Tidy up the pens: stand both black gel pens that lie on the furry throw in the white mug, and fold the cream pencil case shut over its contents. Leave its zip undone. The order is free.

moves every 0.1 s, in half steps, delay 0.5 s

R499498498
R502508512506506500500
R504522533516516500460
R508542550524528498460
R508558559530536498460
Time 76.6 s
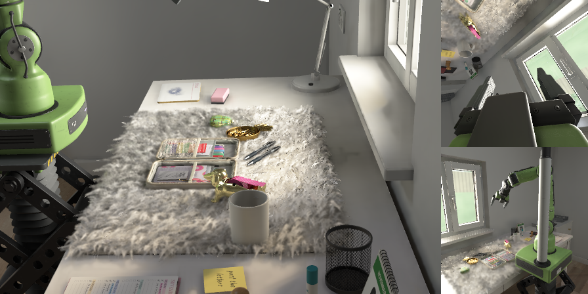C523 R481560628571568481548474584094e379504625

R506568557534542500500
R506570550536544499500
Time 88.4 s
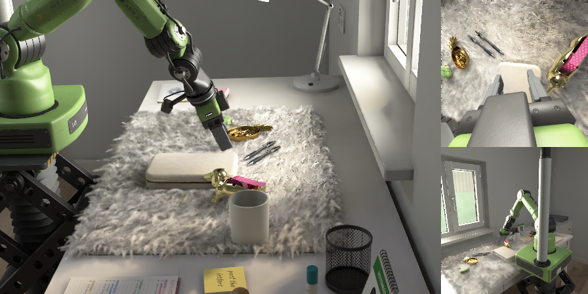C523 R495647612532590528515524404053e439542597

R527538532493468488500
R515536518496480493500
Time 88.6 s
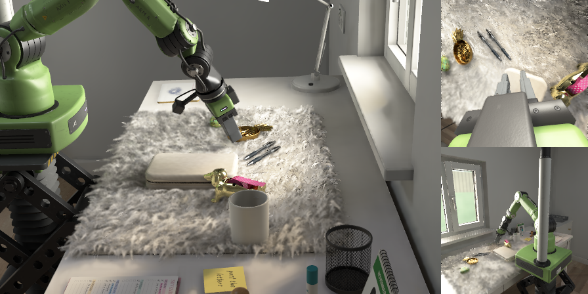C523 R502647621531590530540517410022e442544601

R505520506499492496500
R500504500
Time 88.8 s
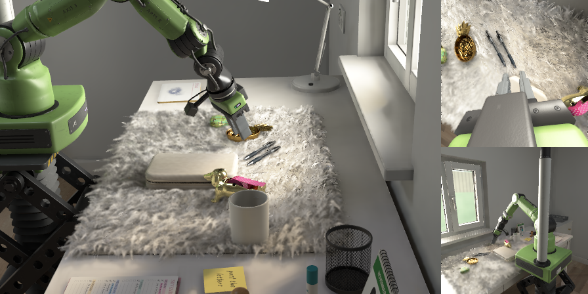C523 R506649625530590532553512416022e446549605

R497498500
hold
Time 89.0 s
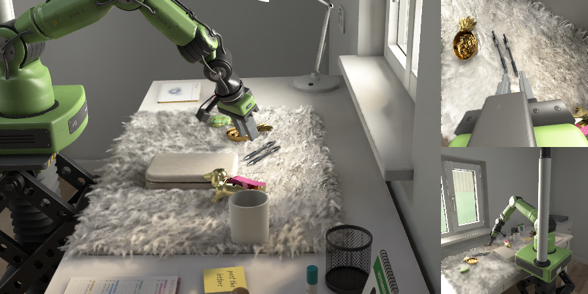C523 R512653632529590534570504429022e449554608

R497500500
R500512503500498500500
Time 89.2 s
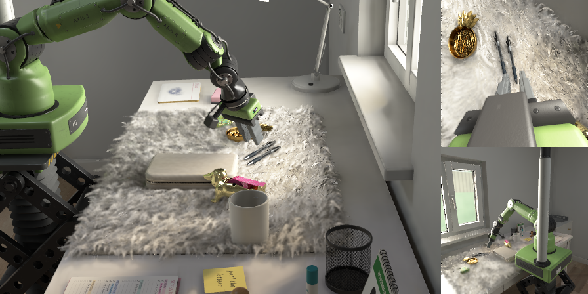C523 R514658635529589535576501435022e451559610

R504528507500496500500
R505540509
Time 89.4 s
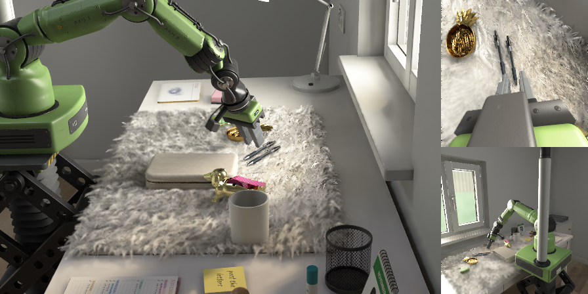C523 R514659635529589535577500436022e452560610

R504546507500498500500
R501538504
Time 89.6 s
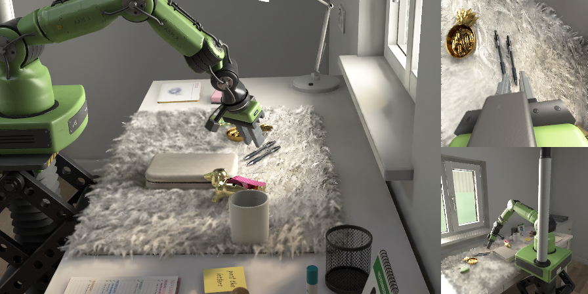C523 R514659635529589535577500436022e452560610

R501526504
R500512503
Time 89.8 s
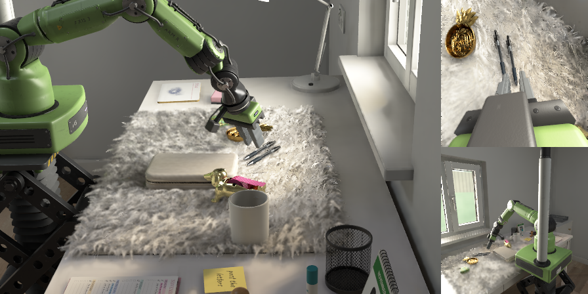C523 R514660635529589535577500436022e452561610

hold
R499498498
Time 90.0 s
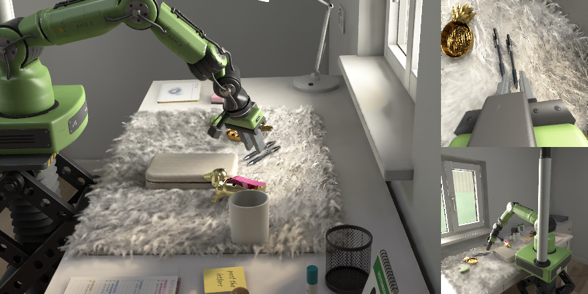C523 R515664636528589535578500437022e453565611

R499498498500500500485
hold
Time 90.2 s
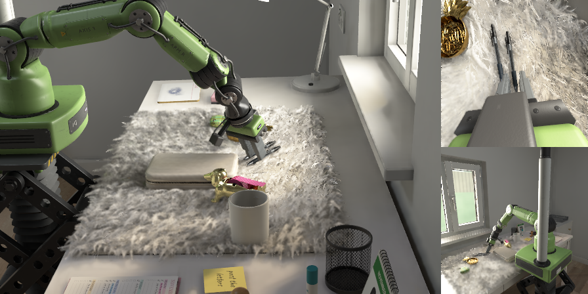C523 R515669637528589535578500438022e454569611

hold
hold
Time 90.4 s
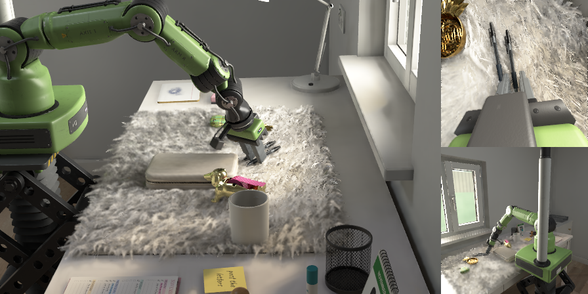C523 R515671637528589535578500438022e455571611

hold
hold
R499494498
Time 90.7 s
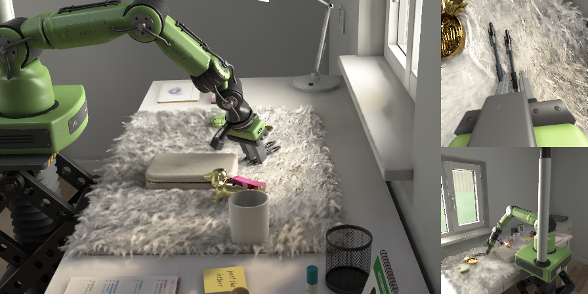C523 R515671637528589535578500438022e455571611

R499484498
R496472498
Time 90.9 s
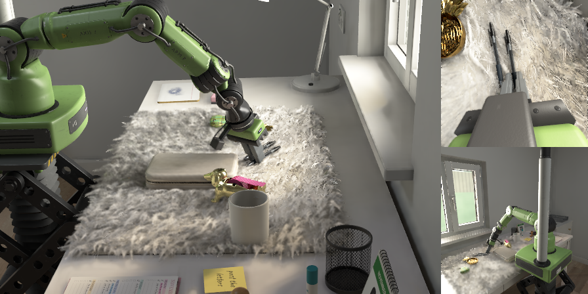C523 R515671637528589535578500438010e455571611

R493456498
R490444498
R486446499
R482458500
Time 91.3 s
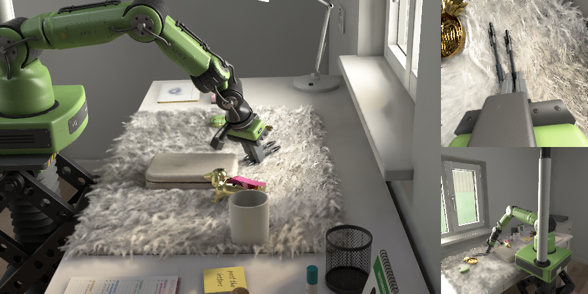C523 R515671637528589535578500438010e455571611

R487476500
hold
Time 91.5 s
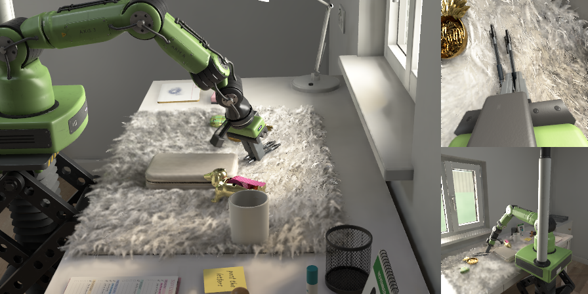C523 R515669637528589535578500438010e454569611

hold
hold
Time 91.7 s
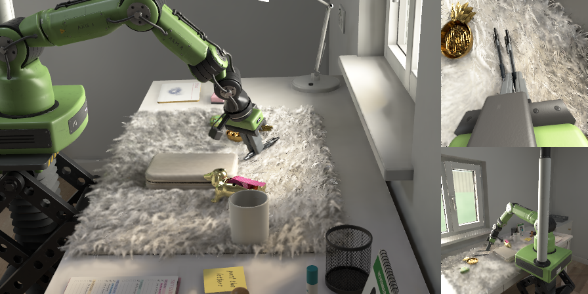C523 R515663637528589535578500437010e453564611

R495478475499498498500
R492458447493494498500
